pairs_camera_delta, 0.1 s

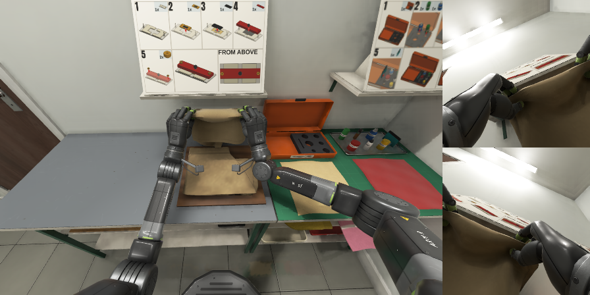R 75 -126 596, -33 -71 63, 2 -67 -74, 4, tips 16 40 123, 22 59 126, 4 59 126, -13 53 122, -28 53 109. L -108 -123 593, 28 -72 64, 2 67 74, 5, tips 18 -39 123, 22 -59 126, 4 -58 126, -13 -53 122, -28 -53 109. Base. Head 0 41. Camera 583, 0 -71 -70

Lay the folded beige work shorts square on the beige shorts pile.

R: position x=+1 y=+11 z=+1 rotation rx=-1.1 ry=+0.3 rz=-0.3 grip=-4 thumb thumb_x=+1 thumb_y=+19 thumb_z=-8 index index_x=-2 index_y=-16 index_z=-6 middle middle_x=+0 middle_y=-7 middle_z=-3 ring ring_x=+0 ring_y=-1 ring_z=-1 | L: position x=+1 y=+11 z=+0 rotation rx=-1.1 ry=+0.0 rz=+0.0 grip=-5 thumb thumb_x=-1 thumb_y=-19 thumb_z=-8 index index_x=-2 index_y=+14 index_z=-5 middle middle_x=+0 middle_y=+8 middle_z=-4 ring ring_x=+0 ring_y=+1 ring_z=+0 little little_x=+0 little_y=+0 little_z=+0 | base forward=+0 left=+0 turn_left=+0.0 | head pan=+0.1 tilt=+0.0
